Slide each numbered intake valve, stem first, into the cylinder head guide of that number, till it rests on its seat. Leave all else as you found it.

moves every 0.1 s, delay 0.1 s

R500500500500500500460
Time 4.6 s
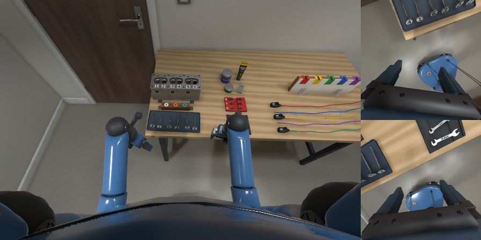C560 R551695334500599517595505471094e553654246 L454689328515598516584496446094e445654241

R494494503504498500460 L494493503502498501500
R485486508511495499460 L486482507506494503500
R475477512515494498500 L478471510510491504500
R468469516516494498460 L472461513513489505500
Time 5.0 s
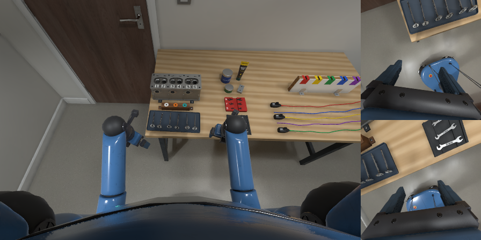C560 R547691337500596527597507476077e553654244 L450684330511597523587502451094e445654241

R464465518516494498468 L469456515514489506500
R464464519515494498500 L469456516513489505500
R464464519514494498500 L469456516512490504500
R464464519513495497500 L469455516511491503500
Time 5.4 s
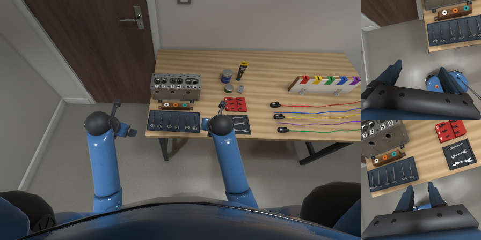C560 R531676345500587549599508487038e553654245 L437665337498590543593517468094e445654243

R464464519514495497500 L470455516512491503500
R463465519516495496500 L469455516512491503500
R467469517516495496500 L469455515512491503500
R473476514515495496500 L469454515513491503500
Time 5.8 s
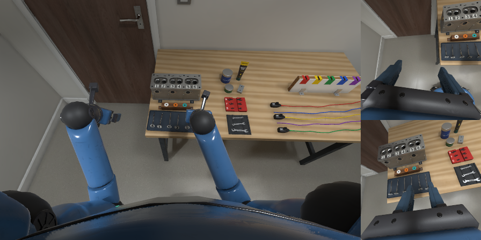C560 R515660353500574568600504496038e550654251 L423645343488581558596525485094e443654253

R483486509511496497500 L469454516515490503500
R494494503 L469454516518490502500
L473460514518490502500
R500500499501500500500 L477470511517491502500
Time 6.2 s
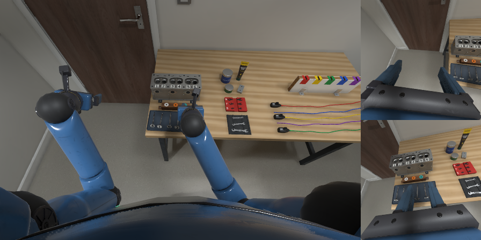C560 R509655356500565576600500500038e548654253 L409625350476564573595529506094e439652263

L485482507513494502500
L494493502506497501500
hold
hold
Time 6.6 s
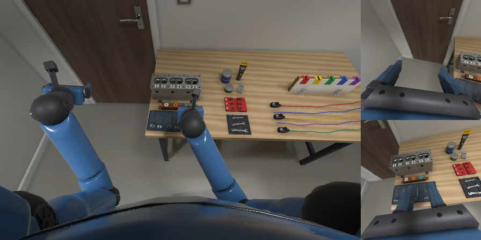C560 R509655356500564577600500500038e548654252 L404618353469553579594529517094e438652263

hold
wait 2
R500503500e500503500 L500503500e500503501
R500508500e500508500 L500508500e500508501
R501513500e500514500 L500513500e500514501
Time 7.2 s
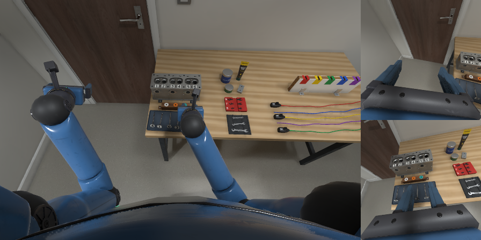C560 R509655356500564577600500500038e548654252 L404618353469553579594529517094e438652262

R500518500e500518500 L500518500e500518500
R500523500e501520499 L500523500e501521497
R500525500e501521498 L500525500e502521495
R500523500e501520499 L500523500e501521497
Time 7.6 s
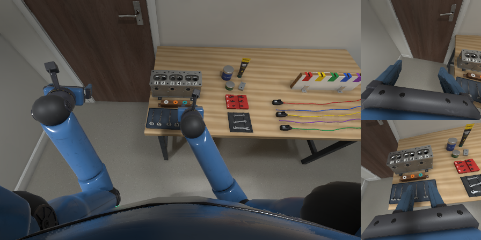C560 R509656356500564577600500500038e549654252 L404619353469553579594529517094e438652262

R500521500e500520500 L500520500e500520499
R500518500e500520501 L501518500e500520501
R500519500e500520501 L501519500e500520501
R500520500e500520500 L500520500e500520500
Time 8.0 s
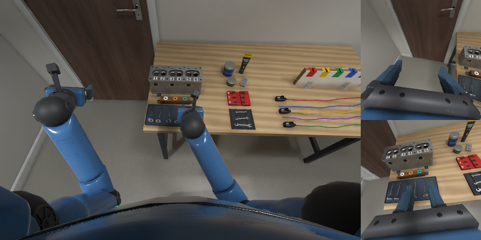C560 R509657357500564577600500500038e549654252 L404620353469553579594529517094e439652261

R500519499e500520500 L500519500e500520501
R500519499e500520500 L500519499e500520501
R500520500e500520500 L500520499e500520500
R500521500e500520500 L500521500e500520499
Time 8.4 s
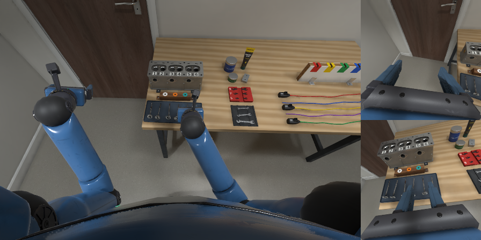C560 R509657356500564577600500500038e549654252 L404620353469553579594529517094e439652261

R500520500e500520500 L500520500e500520500
R500519500e500520500 L500519500e500520501
R500518500e500520501 L500518500e499520502
R500520500e500520500 L500520500e500520500
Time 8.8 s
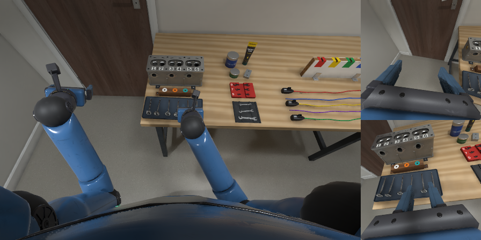C560 R509657356500564577600500500038e549654252 L404620353469553579594529517094e439652261

R500520500e500520500 L500519500e500520500
R500519500e500520500 L500519500e500520501
R500518500e499520501 L500518500e499520502
R500515500e499520502 L500515500e498519505
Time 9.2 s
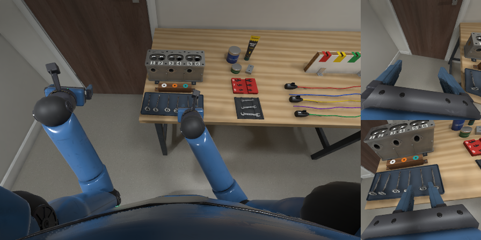C560 R509657357500564577600500500038e549654252 L404620353469553579594529517094e439652261

R500509500e499515502 L500510500e498514505
R500504500e499507501 Le499507503
hold
hold
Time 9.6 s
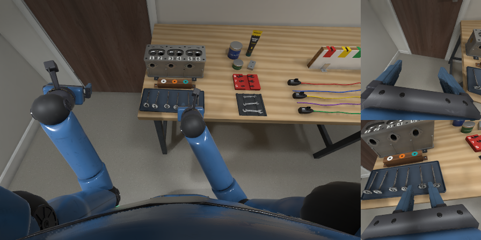C560 R509655356500564577600500500038e548654252 L404618353469553579594529517094e438652263

hold
hold
R500509503
R500517507
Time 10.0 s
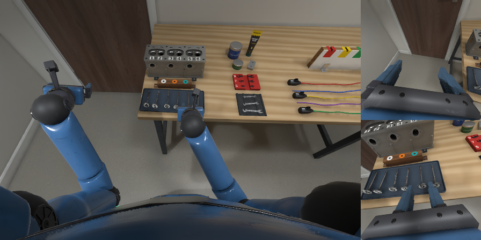C560 R509655357500564577600500500038e548654252 L404618353469553579594529517094e438652263

R500519510
R500516512
R500511512
R500506510
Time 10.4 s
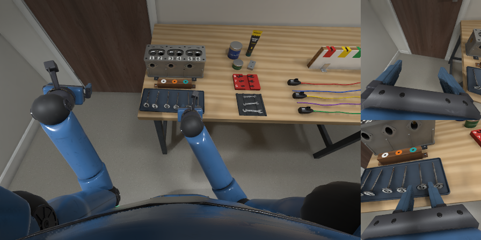C560 R509663361500564577600500500038e548654253 L404618353469553579594529517094e438652263

R500503506499500500500
hold
hold
hold
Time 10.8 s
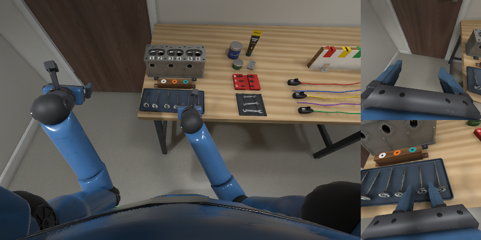C560 R509664364500565576600500500038e548654255 L404618353469553579594529517094e438652263

R500500499500500500462
hold
hold
hold
hold
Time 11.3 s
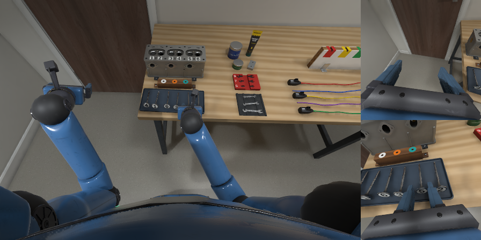C560 R509664363500565576600500500031e548654254 L404618353469553579594529517094e438652263

hold
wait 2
R500489500
R499478501500501502500
R495472505499507510500
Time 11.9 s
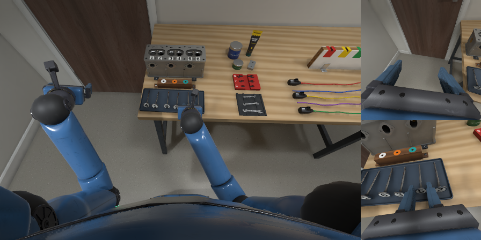C560 R509663363500565576600500500030e547654255 L404618353469553579594529517094e438652263

R492471508497515519500
R490470512496519525500
R489471515495521527500
R490471519494522527500
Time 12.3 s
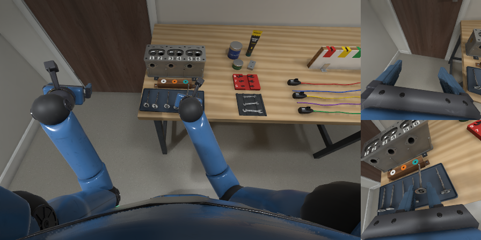C560 R506650367497567574595525481030e542652264 L404618353469553579594529517094e438652263

R491470522494522526500
R493469525494522526500
R495469527493523526500
R496469529493523526500
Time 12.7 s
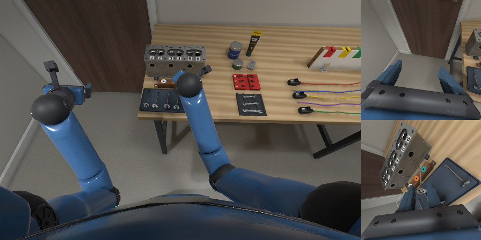C560 R502637377493572569566555449030e535645281 L404618353469553579594529517094e438652263

R498470531493524525500
R500472533493524524500
R501473533492524524500
R503475534492525524500
